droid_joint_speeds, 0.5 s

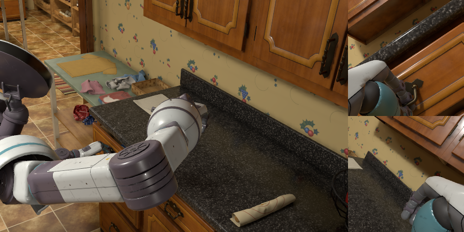R joints 5 121 31 124 80 -30 44, 690 -232 1209, 29 13 -95, 86 39 32, 27, tips 21 34 153, 29 82 154, 6 81 155. L joints 12 47 -10 111 124 20 -82, 670 384 749, 74 -3 -67, -67 3 -74, 0, tips 22 -52 152, 33 -62 153, 6 -59 152. Torso joints 426. Base. Camera -179 -1171 1957, 56 68 -47, 79 -60 6

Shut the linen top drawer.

[0.00, 0.00, 0.00, 0.00, 0.00, 0.00, 0.00, 0.78, 0.000, 0.000, 0.000, 0.000, 0.000, 0.000, 0.000, 0.000, 0.000, 0.04, 0.00, -0.03, -0.03, 0.01, 0.00, 0.00, 1.00, 0.000, 0.000, 0.000, 0.000, 0.000, 0.000, 0.000, 0.000, 0.000, 0.000, 0.000, 0.000, 0.000]
